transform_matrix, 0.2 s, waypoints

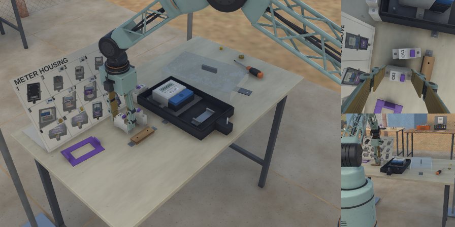R 971 262 46, 0 0 -100, -100 -3 0, 79. Camera 82 963 966, 52 -58 -62, -74 -67 0
matrix: 0.033 -0.999 0.001 0.971 -0.999 -0.033 -0.001 0.262 0.001 0.000 -1.000 0.046; gripper: 0.079

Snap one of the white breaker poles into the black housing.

matrix: 0.033 -0.999 0.002 0.970 -0.999 -0.033 0.000 0.262 0.000 -0.002 -1.000 0.068; gripper: 0.069
